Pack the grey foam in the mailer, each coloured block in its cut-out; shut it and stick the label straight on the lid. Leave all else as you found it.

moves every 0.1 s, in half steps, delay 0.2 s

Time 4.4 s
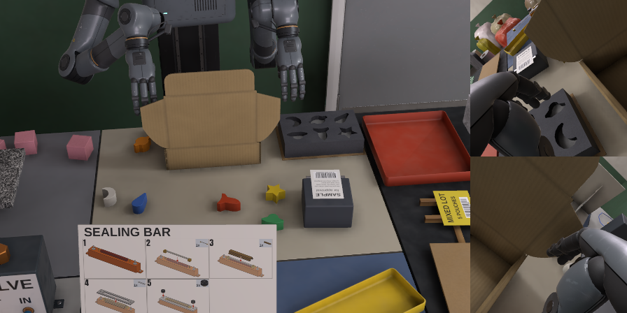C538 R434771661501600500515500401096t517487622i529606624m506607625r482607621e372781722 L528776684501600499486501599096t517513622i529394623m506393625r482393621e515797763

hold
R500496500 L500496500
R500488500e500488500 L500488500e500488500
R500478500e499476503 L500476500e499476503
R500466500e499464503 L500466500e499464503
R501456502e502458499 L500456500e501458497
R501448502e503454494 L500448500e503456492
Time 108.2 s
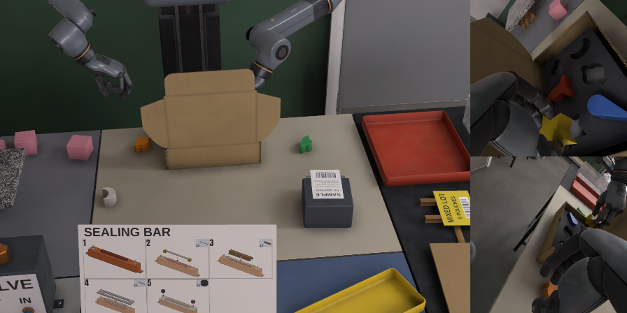C538 R406779681500600500600500501028t517524624i525569625m506569625r487540567e333693741 L496786655508598480593499536025t516473623i525432625m506432624r487458557e573722739

L497502499500498500500
L501500502
hold
hold
hold
L501508502502502504500
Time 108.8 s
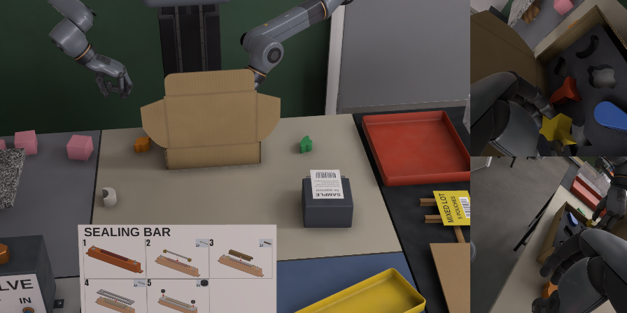C538 R406779681500600500600500501028t517524624i525569625m506569625r487540567e333693741 L493788653509597479592500540025t516473623i525432625m506432624r487458557e570725736

L503514505502502508500
L503520505503502510500
L505522504502502508500
L501522502
L499518503
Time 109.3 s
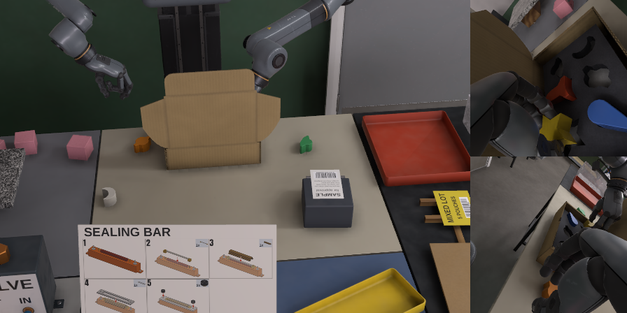C538 R406779681500600500600500501028t517524624i525569625m506569625r487540567e333693741 L493791654504598481592504538025t516473623i525432625m506432624r487458557e571726737

L498510501
hold
hold
hold
L500508500
L500516500
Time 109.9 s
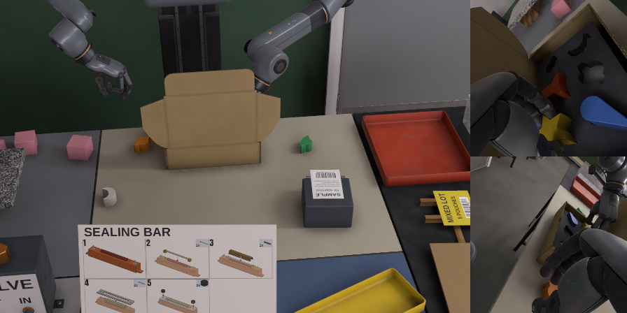C538 R406779681500600500600500501028t517524624i525569625m506569625r487540567e333693741 L493794654503598481592505538025t516473623i525432625m506432624r487458557e570728737

L501520502
L500518500
L501514502502500499500
L503512501
hold
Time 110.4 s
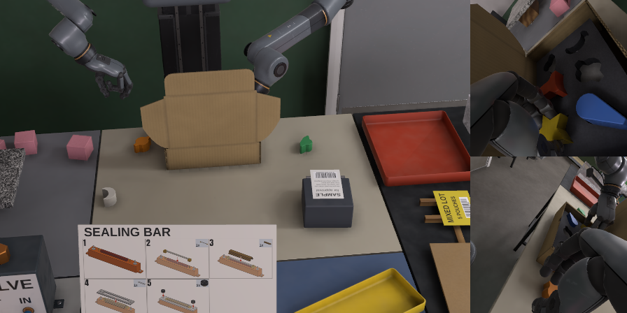C538 R406779681500600500600500501028t517524624i525569625m506569625r487540567e333693741 L493797654503598481592505538025t516473623i525432625m506432624r487458557e570729737

hold
R504504495500504500500t500498500i500502500m500502500 Lr500499499
R511508490500510500500t500493500i501508500m500508500 Lt502492498i500505499m500504498r500500501
R518516484500520500500t500489500i501511500m500511500 Lt501500500i500499500m500499500r500501505
R525524475500530500500 L501504502t501506501i500495500m500495500r500502509
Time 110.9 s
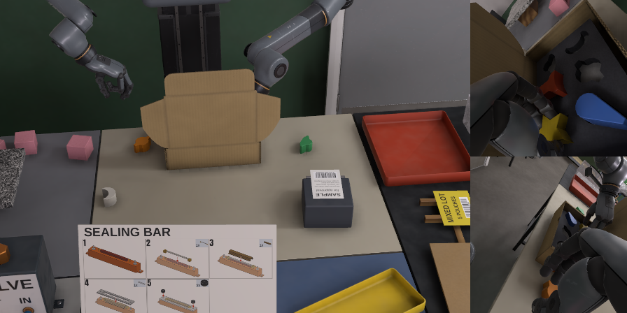C538 R407779680500600500600500499030t517523624i526570625m506570625r487540567e333694741 L493797654503598481592505538025t516473623i525432625m506432624r486457557e570729737

R532528470500536500500 L501496502t501507501m500495500
R535530468499538503500 L500484500t501507501i500495500m500496500r500501505
R535530468498538501500 L502468499t500506500m500497500
R536530470498538501500 L504456503500498500500t500502500i500499500m500499500
R534530471498540501500 L517458511500486500500t500499500i500501500m500501500
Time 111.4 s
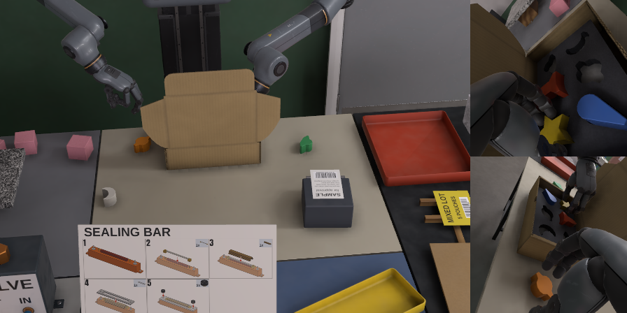C538 R414786673499600500596501470050t517513624i527580625m506580625r487540567e334698736 L493795654503598482592504538038t517480624i526426625m506426624r487460566e570729737

R533530469497538499500 L529464521500474500500
R533528469497536499500 L538472525500466500500
R531524473497534499500 L542476523497462499500
R521518480497526499500 L545480521499462498500
R513512486497516499500 L546482519499462498500
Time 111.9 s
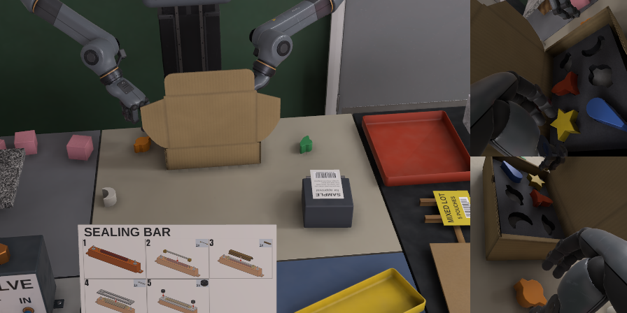C538 R423794665500600501580501441050t517513624i527580625m506580625r487540567e337708728 L500786658507598482583504556037t517480624i526427625m506427624r487460567e575724744

L545484517499462498500
R502502499500502500500 L544486515500464500500
L545488512500464500500
L546492510499462498500
L541494510499462498500
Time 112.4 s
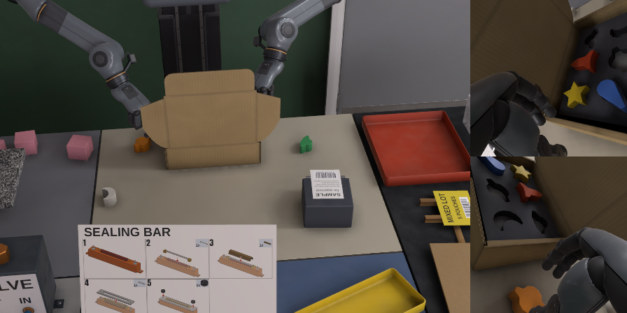C538 R426796663500600500574500433050t517513624i527580625m506580625r487540567e339714726 L513781663513598485559505581037t517480624i526427625m506427624r487460567e580721755

L539496506499462498500
L539498505501462497500
L537502505501462497500e500502504
L535502502499464498500e498506501
L533504498499464498500e497510495
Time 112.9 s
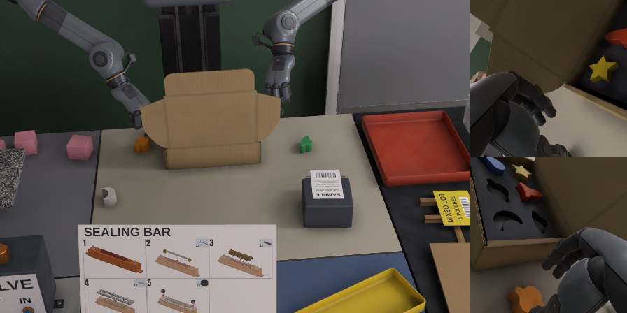C538 R426796663500600500574500433050t517513624i527580625m506580625r487540567e339715726 L524780665518598490527505596037t517480624i526427625m506427624r487460567e581720761

L533506494501462497500
L532506492501462497500
L534506487501464497500
L535506484501464497500
L534506482499466498500
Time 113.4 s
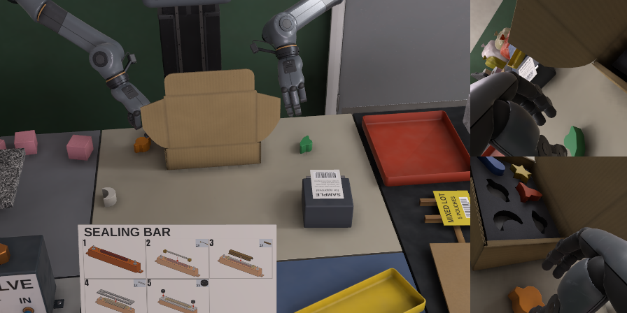C538 R426796663500600500574500433050t517513624i527580625m506580625r487540567e339715726 L533781664522598497493505600037t517480624i526427625m506427624r487460567e580723760

L529506482499470498500
L522504486501478497500
L515502490501486497500
L507502496
L502500499500498500500
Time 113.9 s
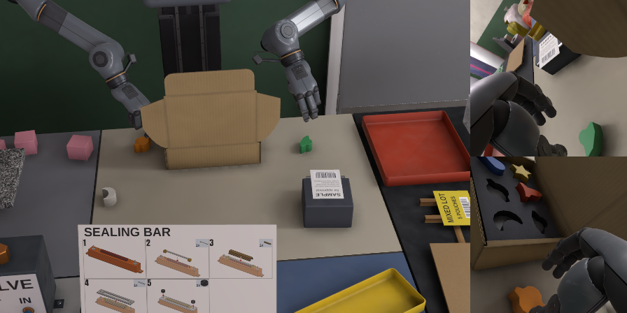C538 R426796663500600500574500433050t517513624i527580625m506580625r487540567e339715726 L541783660523597503467505594037t517480624i526427625m506427624r487460567e578729755

hold
hold
R496512502
R495524503
R494538501500502500500
R494544501
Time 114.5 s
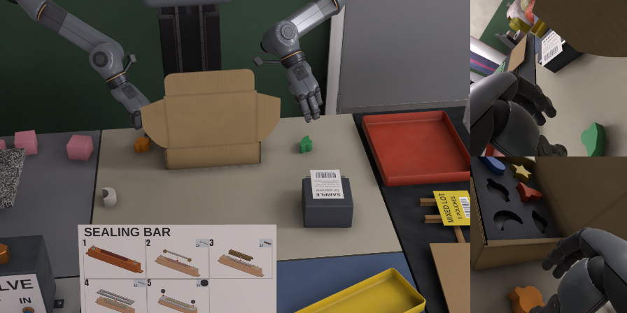C538 R426797663500600500574500433050t517513624i527580625m506580625r487540567e339715727 L542783659523597504465505594037t517480624i526427625m506427624r487460567e577729754

R496540502
R498530501
R500516500
hold
R500500500
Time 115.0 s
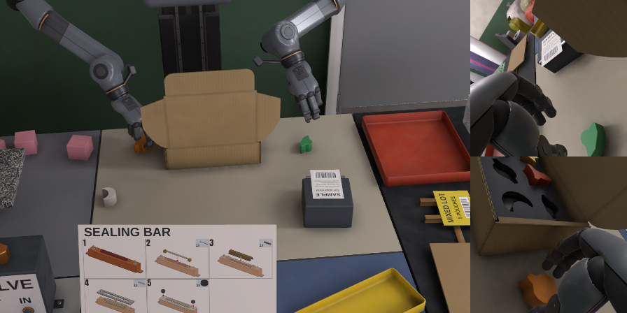C538 R424807663500600500573500432050t517513624i527580625m506580625r487540567e340721727 L541783659523597504465505594037t517480624i526427625m506427624r487460567e577729754

hold
Rt500504500i500497500m500497500
Rt500510500i499491500m500491500
Rt500513500i499487500m500488500
Rt500503499i500498499m500498499
Rt501507499i500497499m500497499r500500498
Rt501513497i500495498m500495498r500500497
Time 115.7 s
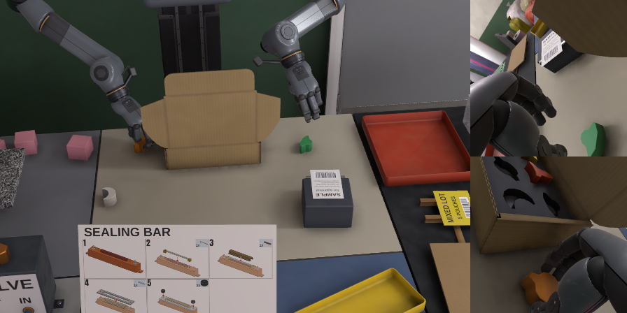C538 R425808663500600500573500432034t517521624i526572625m506572625r487540567e340722727 L542783659523597504465505594037t517480624i526427625m506427624r487460567e577729754

Rt501515497i499492499m500493498
Rr500500497
Rt501514497i499492499m500492498r500500497
Rr500500497
Rr500500497
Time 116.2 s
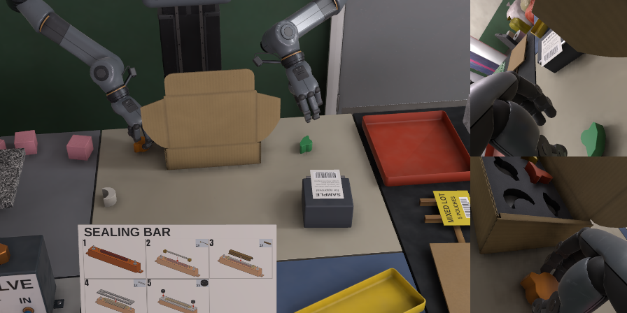C538 R425808663500600500573500432031t516524623i526572625m506572624r487540563e340722727 L542783659523597504465505594037t517480624i526427625m506427624r487460567e577729754

R500500500
Rt502515497r500501497
hold
R500498500
R500486500r500501499
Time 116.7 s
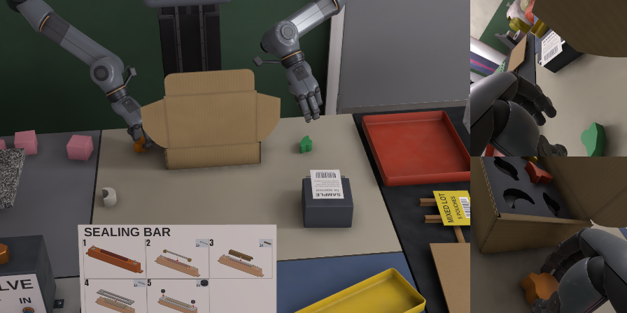C538 R425808663500600500573500432031t516523623i526571625m506571624r487541558e340722727 L542783659523597504465505594037t517480624i526427625m506427624r487460567e577729754

R500470500
R503444501498504501500e494462501
R507422501498510501500
R522408500500514500500
R541408501500516500500
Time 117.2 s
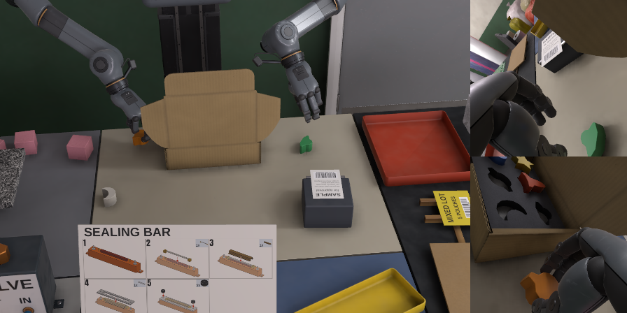C538 R425799663500600499572500430031t517524623i526571625m506571624r487542557e339718727 L541783659523597504465505594037t517480624i526427625m506427624r487460567e577729754

R568422505500518500500
R586446509500518500500
R598468514500516500500
R604484517498514501500e567544433
R603504520498512501500e576546435
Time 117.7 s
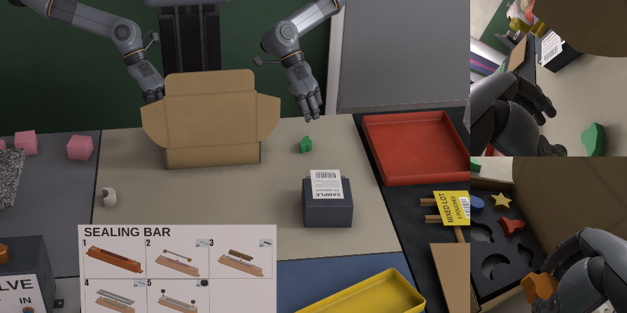C538 R441780664500600499560500420031t517524623i526571625m506571624r487542557e342714721 L541783659523597504465505594037t517480624i526427625m506427624r487460567e577729754

R602518521497510499500e583548443
R593528519499508498500
R581530516500506500500
R557524510500504500500
R537516505
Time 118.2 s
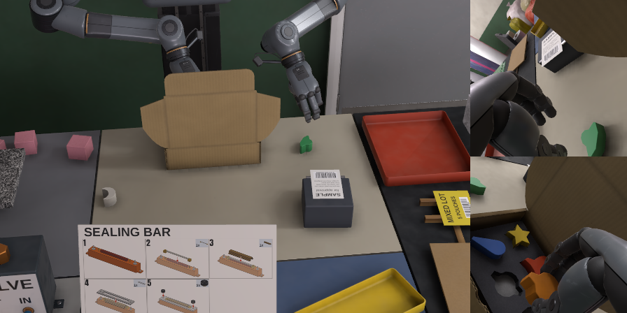C538 R468783669500600499552499414031t517524623i526571625m506571624r487542557e362727705 L542783659523597504465505594037t517480624i526427625m506427624r487460567e577729754

R517506502
L498500501
hold
hold
hold
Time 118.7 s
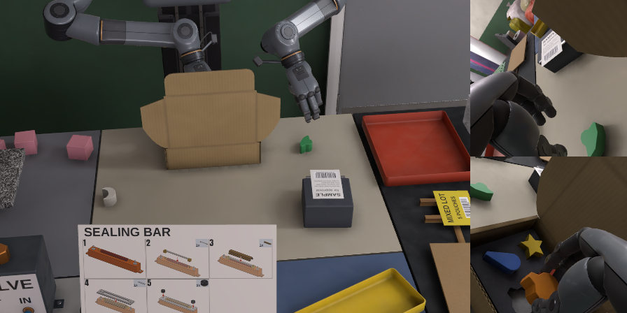C538 R475786670500600499551499414031t517524623i526571625m506571624r487542557e371732702 L541783659523597504465505594037t517480624i526427625m506427624r487460567e577729754

hold
R498508501
R496518502501498497500
R497530504
R497536504501498497500
R499532503501498497500
R499522503
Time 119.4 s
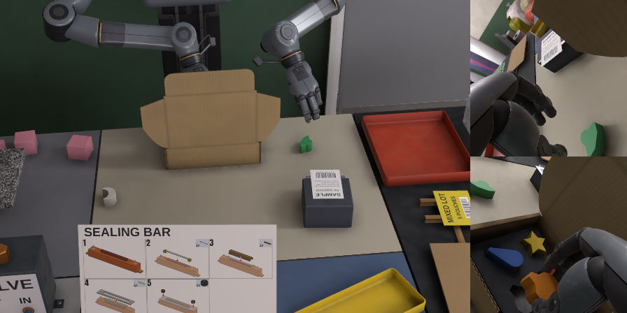C538 R474790671501600499552499414031t517524623i526571625m506571624r487542557e370734703 L541783659523597504465505594037t517480624i526427625m506427624r487460567e577729754

R500516500
R500512500
R501508502
Re501494497
hold
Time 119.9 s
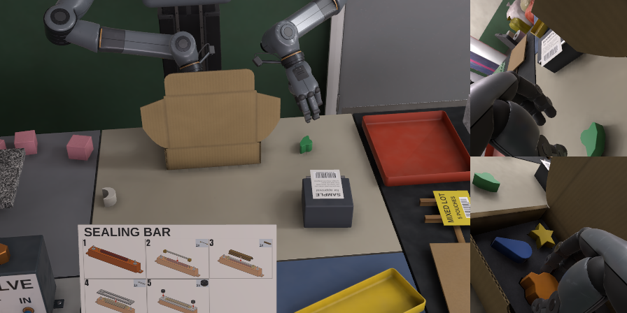C538 R474796671502600500552499415031t517524623i526571625m506571624r487542557e370737705 L541783659523597504465505594037t517480624i526427625m506427624r487460567e577729754

hold
R499508498
R500514500
R500518500
R500520500
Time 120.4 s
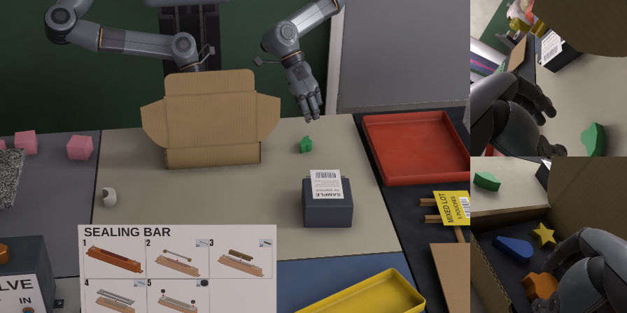C538 R474796671502600500552499415031t517524623i526571625m506571624r487542557e370736704 L541783660523597504465505594037t517480624i526427625m506427624r487460567e577729754

hold
R498510501
hold
hold
Rt501511498i500494499m500495499
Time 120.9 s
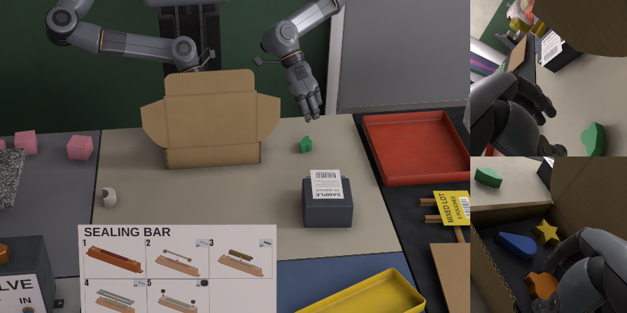C538 R474799671502600500552499415031t517524623i526571625m506571624r487542557e371738705 L541783660523597503465505594037t517480624i526427625m506427624r487460567e577729754

Rt500504500i500498500m500498500
Rt500499500i500501500m500501500
Rt500499500i500501500m500501500
Rt500498500i500502500m500502500
Rt500497500i500502500m500502500
Rt500495500i500503500m500503500
Rt500495500i500503499m500504499
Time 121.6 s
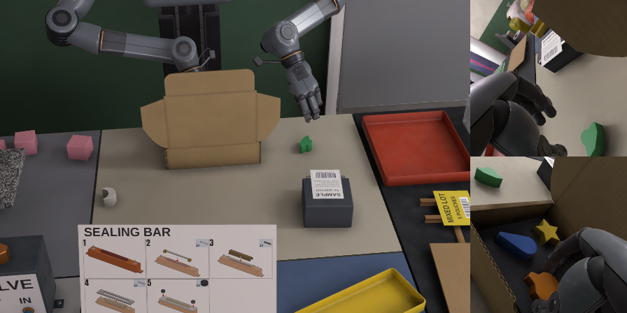C538 R474799671502600500552499415034t517522623i526574625m506573625r487542557e371738705 L541783660523597504465505594037t517480624i526427625m506427624r487460567e577729754

Rt500495500i500503499
Rt500495501i500502500m500504500
Rt500495501
Rt500495501i500499501
R499502498t500495500i500499500m500504501
R499494498t500495500
R499482498
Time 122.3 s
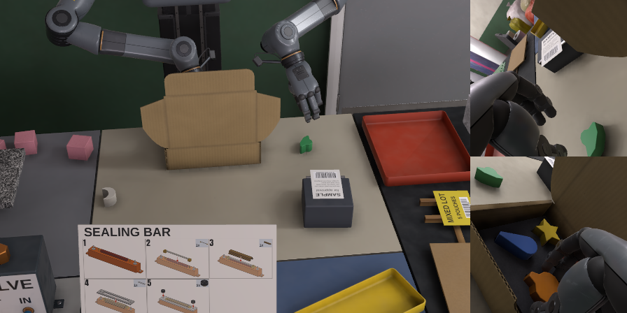C538 R474799671502600500552499415040t517519623i526577625m506576624r487542557e371738705 L541783660523597503465505594037t517480624i526427625m506427624r487460567e577729754

R497466499t500500501
R492456502t500502500m500499500r500499501
R463452503t500503500m500497500r500499505
R429454503r500499505e433452519
R408462501i500499500m500498500r500499506e417448535
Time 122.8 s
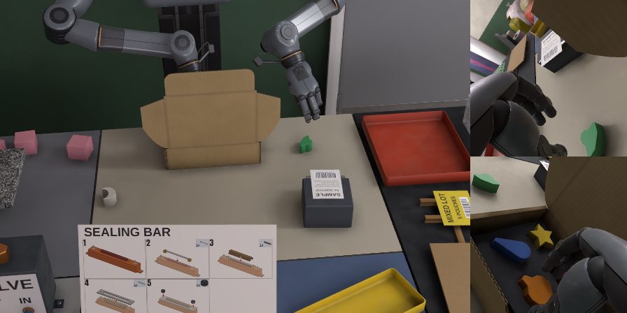C538 R473793671502600500552499415045t517516624i526576625m506579625r487542557e369735705 L542783659523597504465505594037t517480624i526427625m506427624r487460567e577729754

R399470497r500499505e417450548
R398478491e420450558
R396484483r500500502e430442560
R397496473r500500501
R401504462
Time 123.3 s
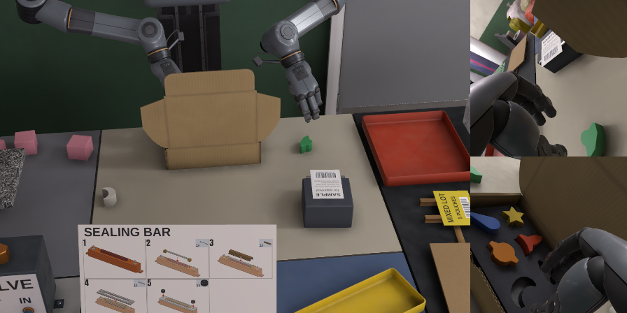C538 R450784671502600499552498415041t517518624i526576625m506576625r487540565e349723715 L541783659523597504465505594037t517480624i526427625m506427624r487460567e577729754

R407512452501502502500
R413520442
R422526430
R434530422501502502500
R445530413
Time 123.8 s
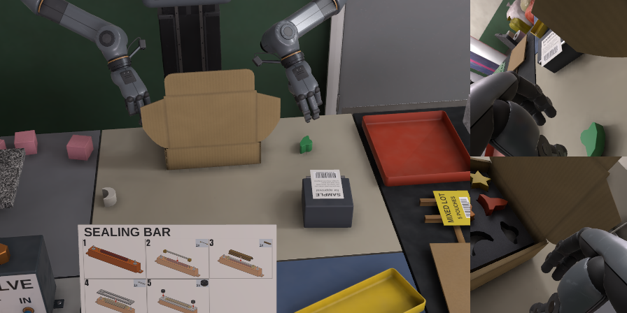C538 R424785660502600500552499414041t517518624i526575625m506576625r487540566e337711728 L541783660523597503465505594037t517480624i526427625m506427624r487460567e577729754

R458528407500502500500e525508462
R470524400
R482516397498502501500
R494510395
R500504394499502503500
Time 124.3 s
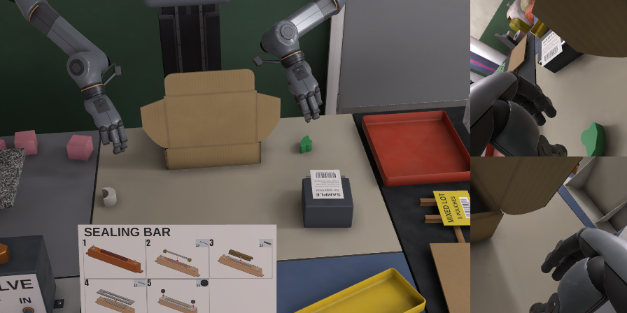C538 R410793636501600500551500414041t517518624i526575625m506576625r487540566e342713721 L541783659523597503465505594037t517480624i526427625m506427624r487460567e577729754

R501504400
R502506413500502500500
R499508437
R496510462498502501500
R496506484
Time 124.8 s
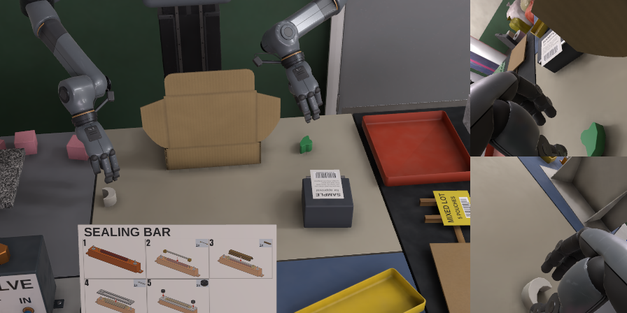C538 R408795609501600500549500413041t517518624i526575625m506576625r487540566e358718706 L542783659523597504465505594037t517480624i526427625m506427624r487460567e577729754

hold
hold
hold
Rt500497500i500503500m500503500
Rt500492500i501508500m500508500
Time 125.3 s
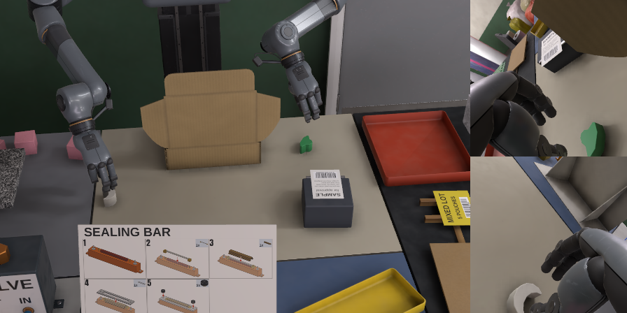C538 R408796604500600500548500413041t517518624i526575625m506576625r487540566e362720704 L541783660523597504465505594037t517480624i526427625m506427624r487460567e577729754

Rt500490500i501510500m500509500
Rm500507500
hold
hold
hold
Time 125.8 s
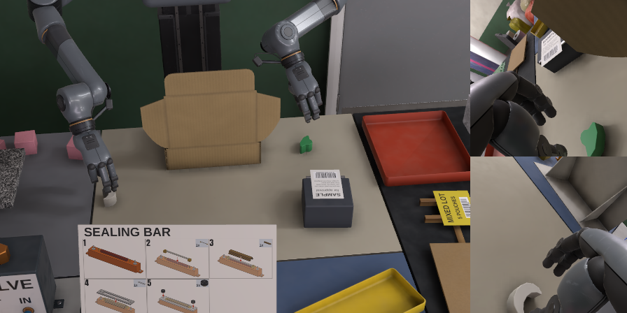C538 R408796604500600500548500412059t517509624i527585625m506585625r487540566e362720704 L541783659523597504465505594037t517480624i526427625m506427624r487460567e577729754

hold
R500500500
R499510503
R498524505e504504498
R497540508
R499546507
R500544504
R498530501
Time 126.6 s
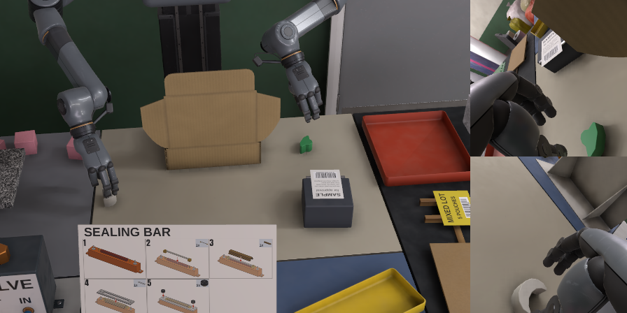C538 R407801605500600500548500412061t517508624i527586625m506586625r487540566e362721704 L541783659523597504465505594037t517480624i526427625m506427624r487460567e577729754

R500516500
hold
hold
hold
hold
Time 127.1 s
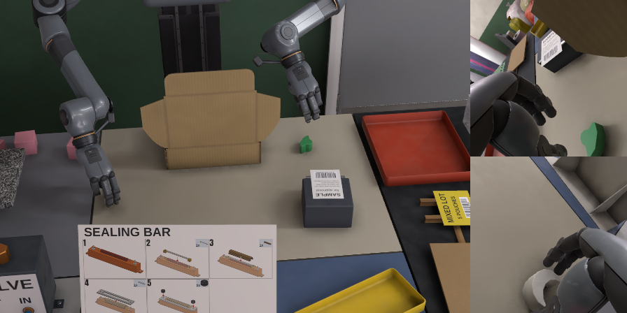C538 R407808606500600500548500412061t517508624i527586625m506586625r487540566e364725703 L541783660523597504465505594037t517480624i526427625m506427624r487460567e577729754

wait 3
Rt500507500i499495500m500494500
Rt500513500i499489500m500489500
Rt500513500i499488500m500488500
Rt500502500i500499500m500499500
Rt501505499i500500499m500499499r500500499
Rt501512498i500497499m500496498r500500497
Rt501514497i500494499m500493498
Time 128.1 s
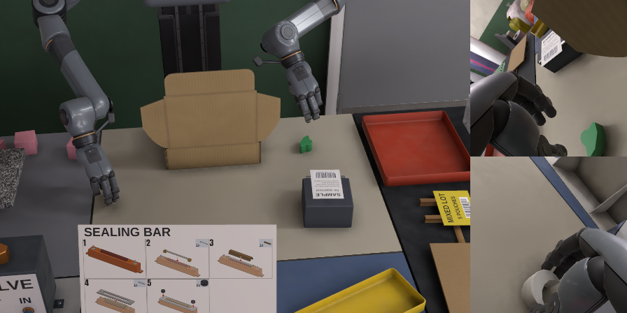C538 R407808606500600500548500412044t517516624i526577625m506577625r487540566e364725704 L541783659523597504465505594037t517480624i526427625m506427624r487460567e577729754

Rt501512498r500500497
Rt501514498i499491499m500491498r500500497
Rr500500497
Rm500491498r500500497
hold
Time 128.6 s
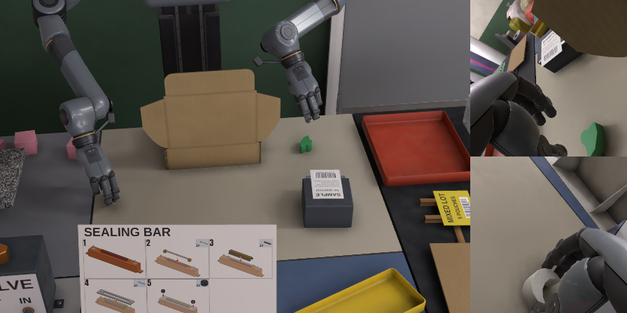C538 R407808606500600500548500412042t517519623i526577624m506578624r487540562e364725704 L541783659523597504465505594037t517480624i526427625m506427624r487460567e577729754

Rt501515497r500501497
R500500500
hold
Ri500493499r500501499
R500494500
R500482500
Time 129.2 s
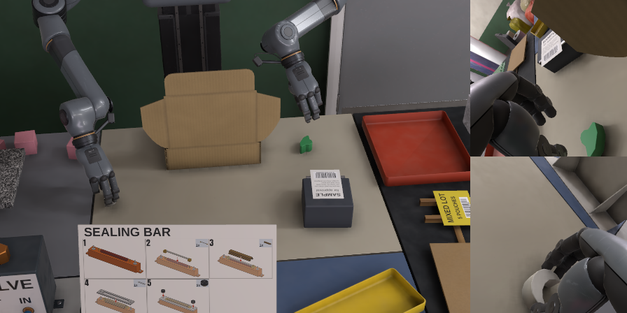C538 R407808606500600500548500413042t517518623i526576624m506577624r487541558e364725704 L541783659523597504465505594037t517480624i526427625m506427624r487460567e577729754

R500468513
R500462538
R499468566501498502500
R499478589501496502500
R504484602500496500500
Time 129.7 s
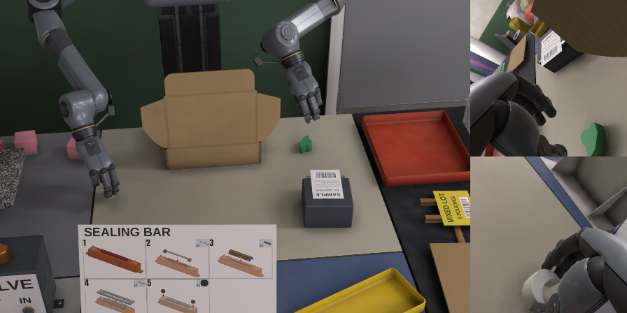C538 R408802609500600499548500413042t517518623i526576624m506577624r487542557e359721706 L542783659523597504465505594037t517480624i526427625m506427624r487460567e577729754

R509486604499496498500e441476556
R513482602502494499500
R519478601502494499500
R529472593502494499500
R539466590502494499500
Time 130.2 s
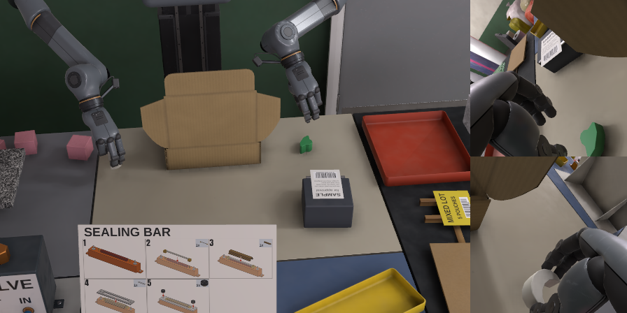C538 R409797635499600499552500414042t517518623i526576624m506577624r487542557e343715720 L541783659523597504465505594037t517480624i526427625m506427624r487460567e577729754

R549460580502492499500
R561458569500492500500
R575458553501490502500
R587462540503490501500
R594474532502490499500e532512454
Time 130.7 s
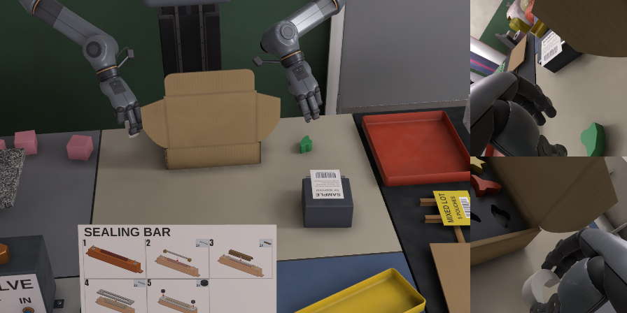C538 R421788657500600499557499418042t517518623i526576624m506577624r487542557e337711728 L541783660523597504465505594037t517480624i526427625m506427624r487460567e577729754

R596490528500490500500
R592506524500492500500
R585522523500494500500
R564526518499496498500
R541522514499496498500
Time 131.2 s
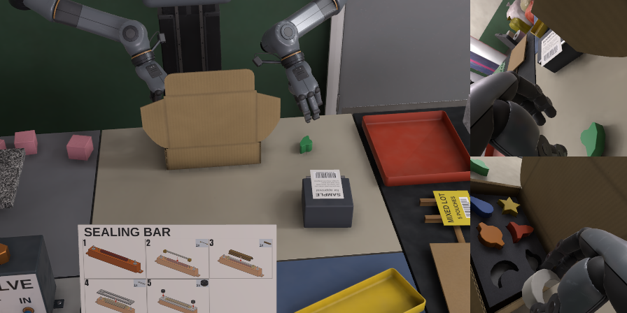C538 R445783666499600500564500423042t517518623i526576624m506577624r487542557e346717717 L541783659523597504465505594037t517480624i526427625m506427624r487460567e577729754

R520514508
R506506503
hold
hold
R499512498502500499500
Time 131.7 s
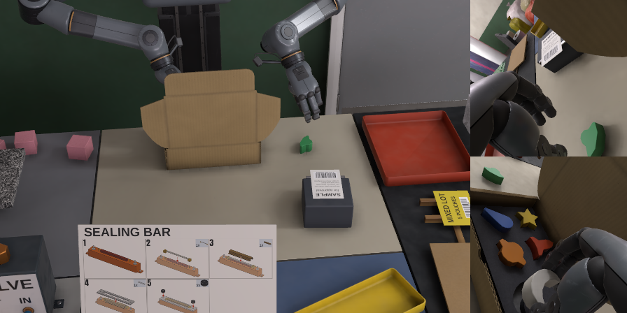C538 R456787669500600499566500425042t517518623i526576624m506577624r487542557e353724712 L541783659523597504465505594037t517480624i526427625m506427624r487460567e577729754

R500526496503502496500
R499532498503502496500
R499532498503500496500
R499526498
R500518500
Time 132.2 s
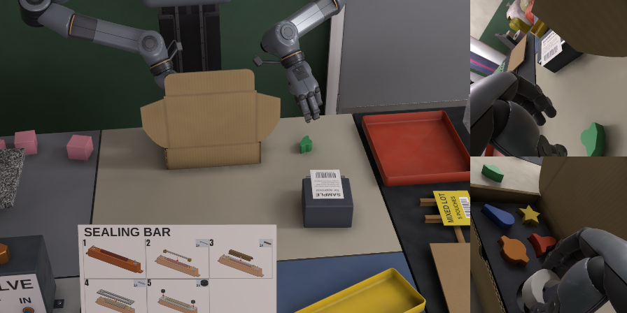C538 R456792669502600501565500424042t517518623i526576624m506577624r487542557e353726712 L541783659523597504465505594037t517480624i526427625m506427624r487460567e577729754

R500510500
hold
hold
hold
R501508502
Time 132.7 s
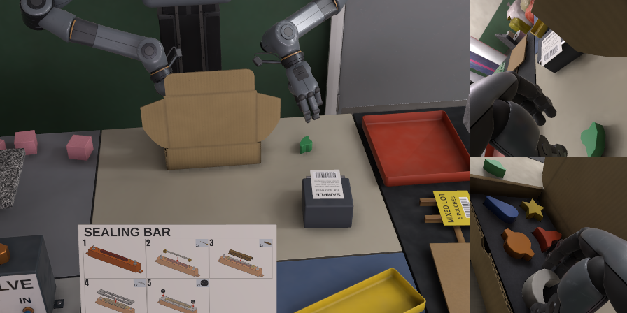C538 R456796668503600502565499424042t516518623i526576624m506577624r487542557e353729713 L541783660523597504465505594037t517480624i526427625m506427624r487460567e577729754

R501516502
R500520500
R498520501
hold
R498510501
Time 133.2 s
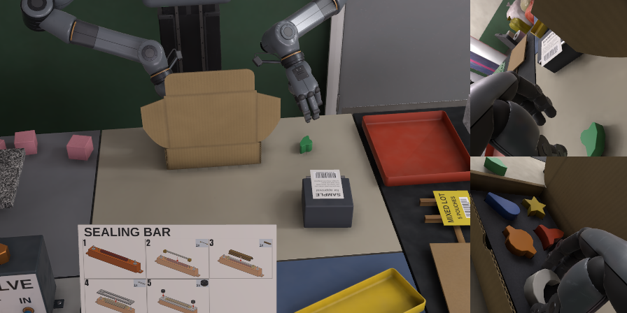C538 R456798668503600501565499424042t516518623i526576624m506577624r487542557e354730713 L541783660523597504465505594037t517480624i526427625m506427624r487460567e577729754

hold
hold
Rt501512498i500495499m500494499r500501500 L500512500499498498500t500503500i500497500m500497500
Rt500504500i500498500m500498500r500501500 L501528502t500506500i501494500m500494500
Rt500499500i500501500m500501500r500499500 L503548501498496496500
